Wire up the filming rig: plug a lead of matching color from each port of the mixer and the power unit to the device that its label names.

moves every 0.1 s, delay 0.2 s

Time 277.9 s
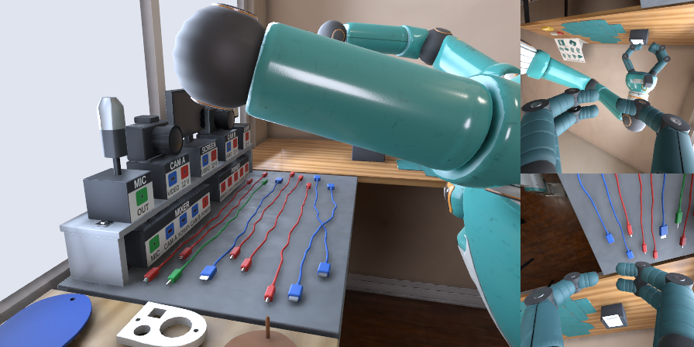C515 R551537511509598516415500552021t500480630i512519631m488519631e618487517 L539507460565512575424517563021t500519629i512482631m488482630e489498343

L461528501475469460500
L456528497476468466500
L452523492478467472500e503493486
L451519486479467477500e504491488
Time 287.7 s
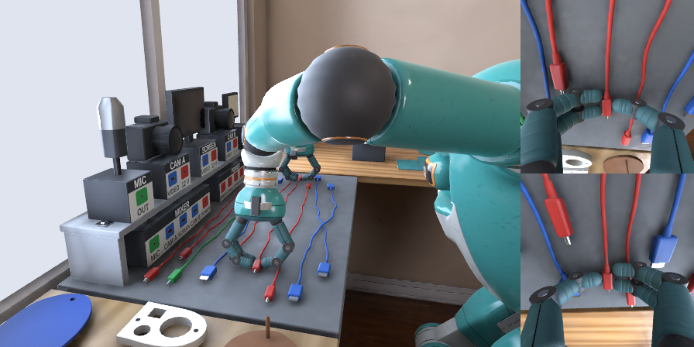C515 R531584538505598518404500528012t500485630i512514630m488514631e588503563 L498585402496598482598500480011t500515629i512486630m488486631e519506344

Rt500503498i500497499m500497498 Lt500494495i500505497m500506496
Rt500512492i500491495m500489494 Lt500485489i500512493m500512492
Rt500520486i500485490m500483490 L500501500t500480485i500516490m500516489
Rt500521485i500483489m500482489
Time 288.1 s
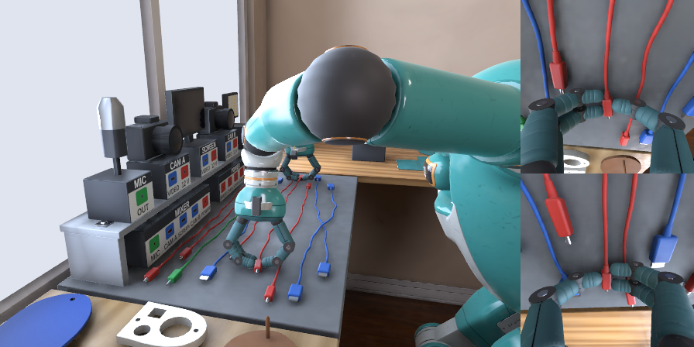C515 R531584538505598518404500528009t500485629i512511630m488512630e588503563 L498585402496598482598500481009t500514629i512488629m488489630e519506344

R500499500t500521484i500482489m500482489 L500499500t500480486i500517491m500517490
R500494500t500521484 L500494500
R500488500 L500487500i500517490m500518490
R500483500t500522483i500481488m500481488 L500483500t500480485m500518489e503489499
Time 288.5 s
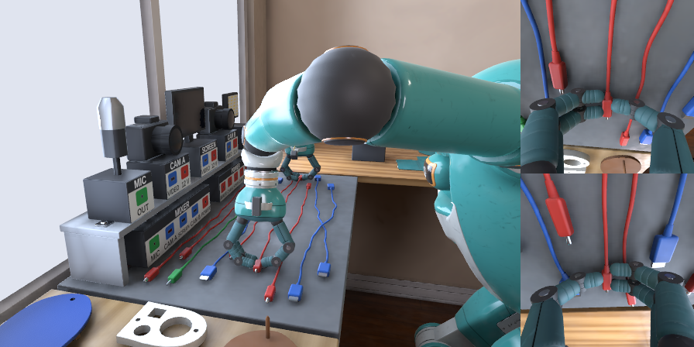C515 R531583538505598519404500528007t500487629i512511630m488511630e588503563 L498584402496598481598500481007t500513629i512488630m488488630e519506344

R500482500 L500482500
R500488500 L500488500
hold
hold
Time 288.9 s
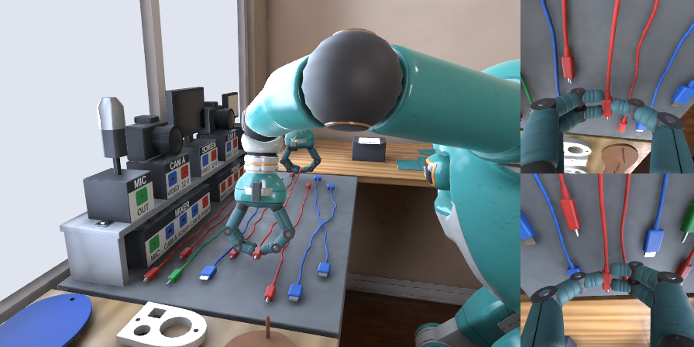C515 R531577538505598518404500528007t500487630i512511631m488511631e590501563 L498578402496598482598501481007t500513629i512488630m488488630e520502344

hold
hold
hold
hold
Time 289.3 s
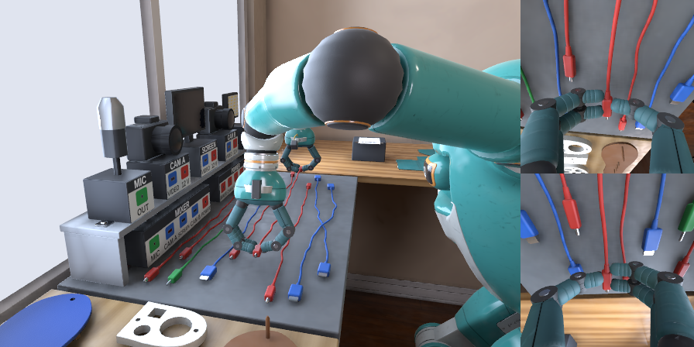C515 R531576538505598518404500528007t500487630i512511631m488511631e590500563 L498577402496598481598500481007t500513629i512488630m488488630e520502344

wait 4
R500498500 L500498500
R499489500 L500488500
R498478498500499500500 L500476501500501500500
R496472492500494500500e500487496 L499468503500506500500
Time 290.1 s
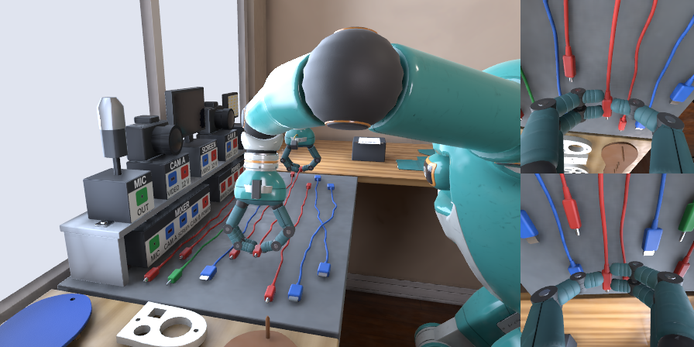C515 R531576538505598518404500528007t500487630i512511631m488511631e590500563 L498577402496598481598500481007t500513629i512488630m488488630e520502344

R493472486500488500500 L498466506500512500500i500518488
R491481482500484500500 L497475507499516499500
R489492480499483500500 L496486507499518500500
R489498479500482500500 L496492507500519500500
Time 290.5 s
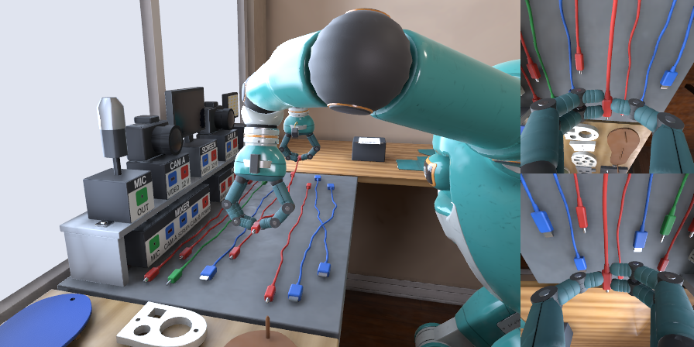C515 R529565535503598519402500519007t500487630i512511631m488511631e590496561 L498565404494598482596501472007t500513629i512488630m488488630e522498344

R489499479500482500500 L496493507500519500500
R490498479499482500500 L496493507500519500500e500496503
R490498480499482500500 L497493507500519500500e501495501
R490498480499481500500 L497492506500519500500e501496501
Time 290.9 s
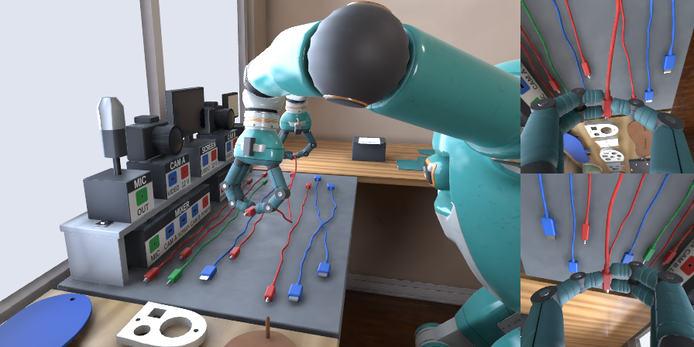C515 R524563526498598519400500493007t500487630i512511631m488511631e584495558 L496560407490598484585500447007t500513629i512488630m488488630e521497345

R489498480500482500500 L496492506500519500500
R489499480500482501500 L496493506500518500500
R489498479499482501500e490496491 L497493507500518500500
R490498480499482500500 L497493507500519500500
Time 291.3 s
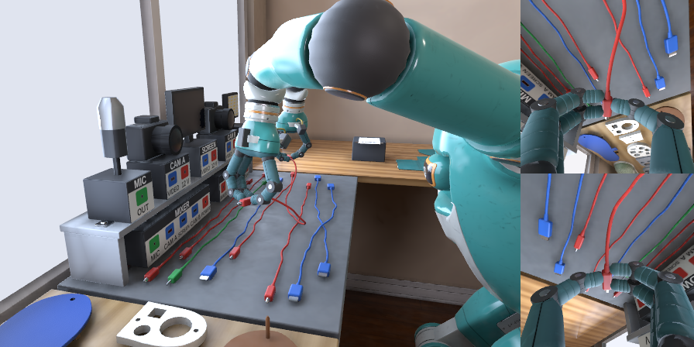C515 R520562517494598517406500466007t500487630i512511631m488511631e579495555 L494557409486598487566500425007t500513629i512488630m488488630e522495345

R490498480500482500500 L496492507500519500500
R490499480500481500500 L496493506500519500500
R489498480499481500500 L496493506500519500500
R489498480499482500500 L496492506500519500500
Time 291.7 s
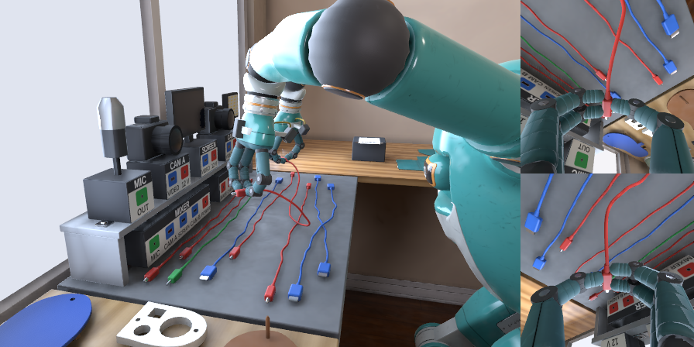C515 R515561508489598515419499442007t500487630i512511631m488511631e574494551 L493554412483598492542500409007t500513629i512488630m488488630e521495346

R490498480500482501500 L496492507500519500500
R490498480500482501500 L497493507500519500500
R489498480499482500500 L497493506500519500500e501497500
R489499480499482500500 L496493506500519500500e501496501
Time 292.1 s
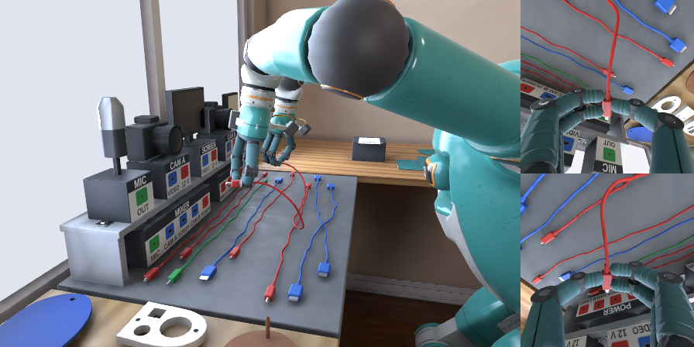C515 R510561500485598511438499422007t500487630i512511631m488511631e570495547 L491550416481598497515500401007t500513629i512488630m488488630e521495346

R488500480500482500500 L496492507500518501500
R484505483500483500500 L496494506500517501500
R479511488499485501500e487507487 L497494505500515500500
R475520496499491501500 L498497503500510500500
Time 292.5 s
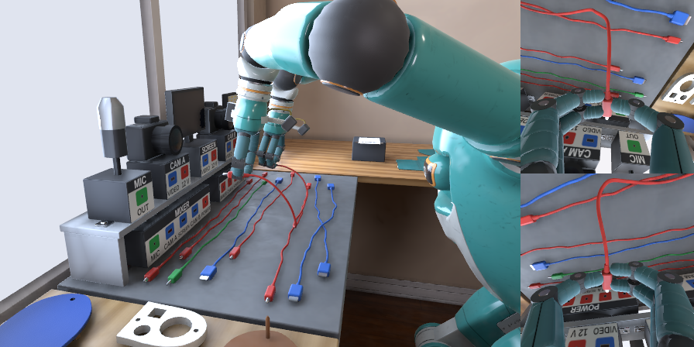C515 R505560491483598506462499408007t500487630i512511631m488511631e565497542 L489547418481598502487500401007t500513629i512488630m488488630e522494346

R474525503
R477526506
R481524505 L500500500t500481486i500518487m500518489
R486519504
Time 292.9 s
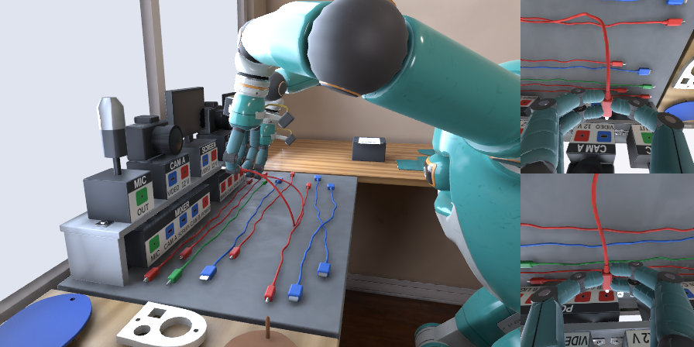C515 R495568488482598503475498403007t500487630i512511631m488511631e559502537 L488546420481598505472500404007t500513629i512488630m488488630e521494346

R490514503
R495507502
R499503501
hold
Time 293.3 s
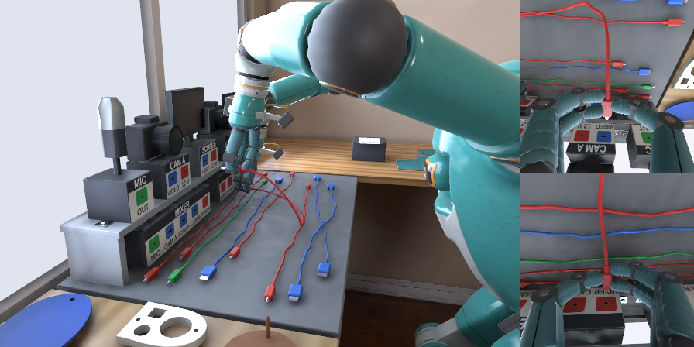C515 R488576490482598503475498403007t500487630i512511631m488511631e556507535 L488546420481598505472500404007t500513629i512488630m488489630e521494346

hold
hold
hold
R494499502
R487498504501500501500
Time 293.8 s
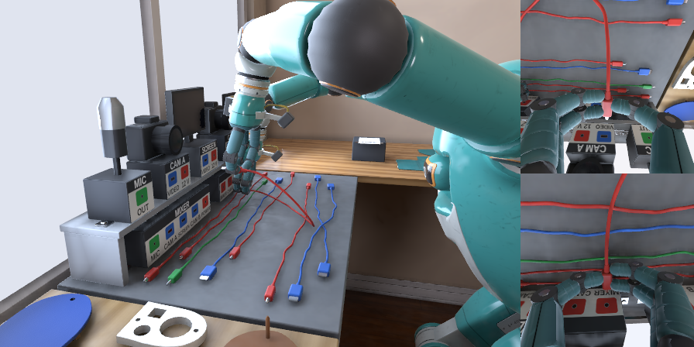C515 R488577491481598503475498403007t500487630i512511631m488511631e556508535 L488546420481598505472500404007t500513629i512488630m488489630e521494346

R485498505
R487499505500500501500
R490500503500500501500
R493500502
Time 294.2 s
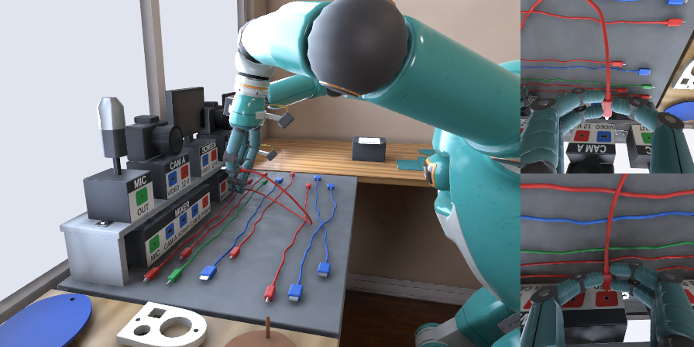C515 R483576492481598504475499403007t500487630i512511631m488511631e555509533 L488546420481598505472500404007t500513629i512488630m488489630e521494346

R494499501
R493500502
R492501502e498498495
R491501502
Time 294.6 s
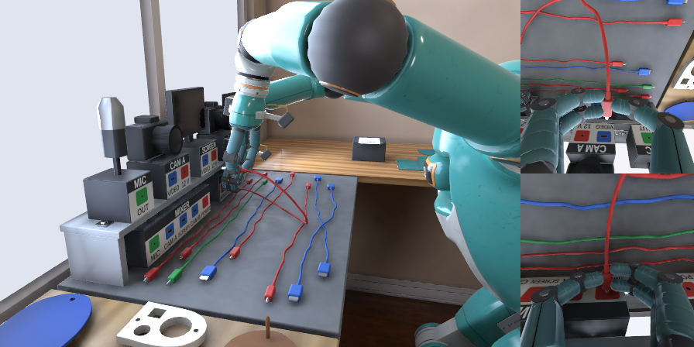C515 R480576493480598504475499403007t500487630i512511631m488511631e554510531 L489546420481598505472500404007t500513629i512488630m488489630e521494346

R491501502
R492502502 L499501500500500499500
hold
hold
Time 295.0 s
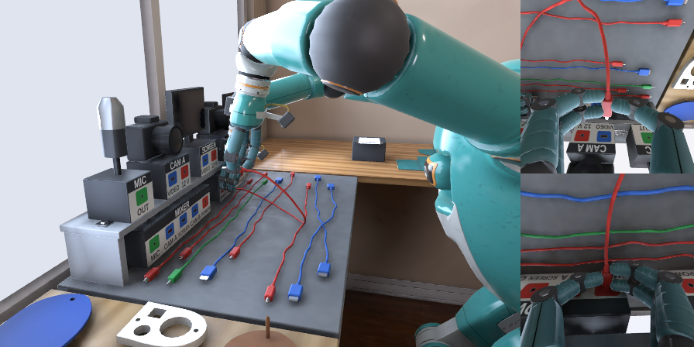C515 R479576494480598504475499403007t500487629i512511631m488511631e553509530 L489545420481598505472500404007t500513629i512488630m488489630e521494346

R494501502
R496501501
R497501501
hold
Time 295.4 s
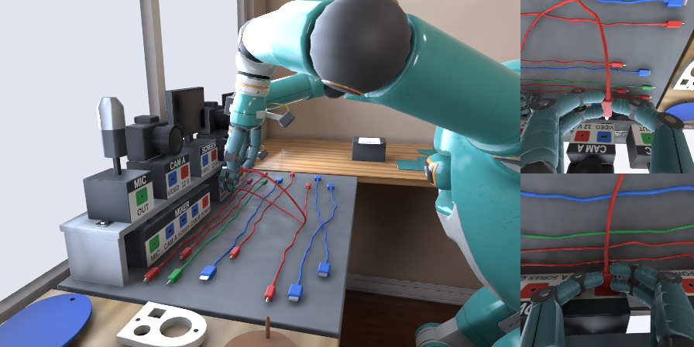C515 R479576494480598504475499403007t500487630i512511631m488511631e553509530 L489545420482598505472500404007t500513629i512488630m488489630e521494346

hold
R498501501t500517488i500485491m500485491
R499500500t500506497i500495498m500494498
R500500500t500499500i500501500m500501500
Rt500498500i500502500m500502500
Rt500497500i500504500m500503500
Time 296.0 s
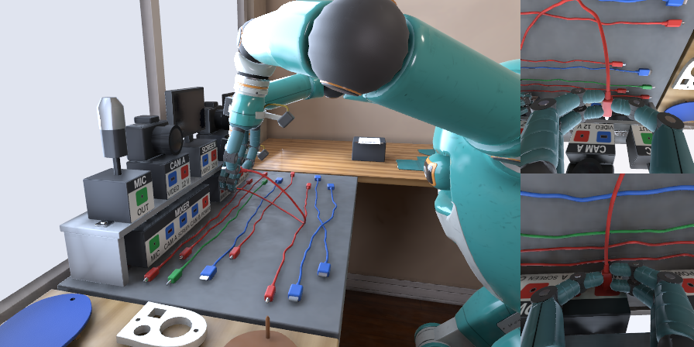C515 R479576494480598504475499403007t500487630i512511631m488511631e553509530 L489546420482598505472500404007t500513629i512488630m488489630e521494346

Rt500496500i500505500m500504500
Rt500491500i500510500m500510500
R501499500t500493500i500508500m500508500
R503493499
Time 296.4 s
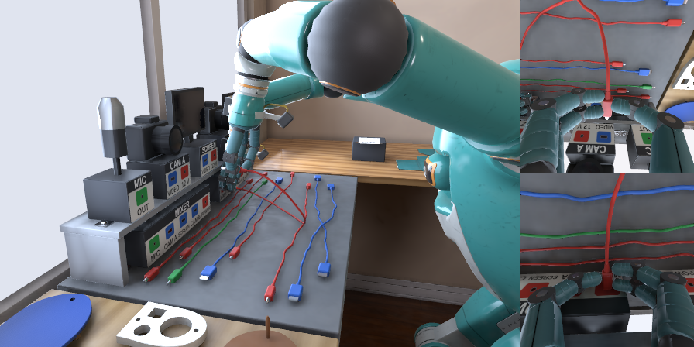C515 R478576494480598504475499403014t500483630i512515631m488514631e553509531 L488546420482598505472500404007t500513629i512488630m488489630e521494346

R507486498 L500500502
R513481496 L502503510
R520479495 L503507520
R529478493500501500500 L504512532
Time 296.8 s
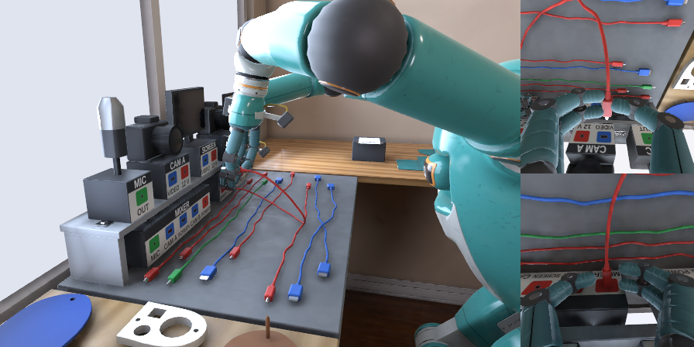C515 R481572493480598504475499403029t500477630i512522631m488522631e555506532 L488546421482598505472500404007t500513629i512488630m488489630e521494348

R535480493500503500500e515481515 L506515541501501499500t500481487i500519486
R534486499500509499500i500499499e514483513 L507517545e487504538
R530494505500516499500 L507517545501500499500e489504540
R525499509500519499500 L505517546e490508542
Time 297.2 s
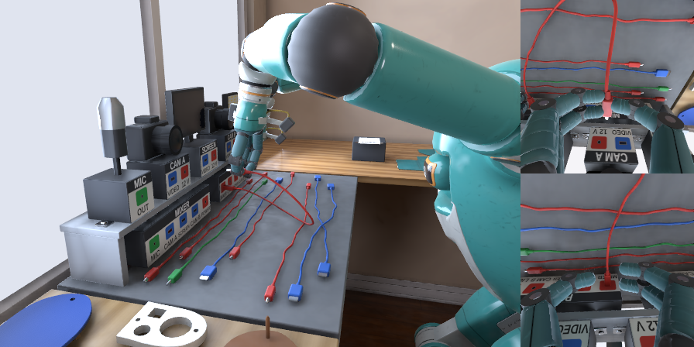C515 R492564490479598504473498404029t500476630i512523631m488522631e559500537 L490550433483598506472501404007t500513629i512489630m488489630e517496357

R523501510500519499500 L502520543501501499500e492511539
R522500510500519499500 L494523535
R522501510500519499500 L487526525
R521501510500519499500 L481526516
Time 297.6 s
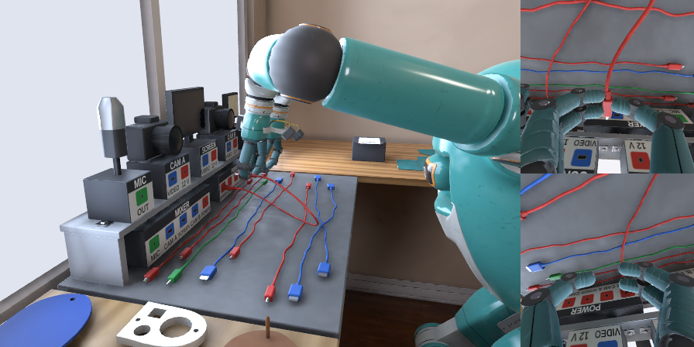C515 R503563493482598509450498414029t500476630i512522630m488522631e564497542 L492558452484598507471502404007t500513629i512489630m488489630e513499375

R521501510500519499500 L479525509
R522501510500519500500 L481523505
R522501510501519500500e511493508 L484521504
R522501510501519499500 L488516503
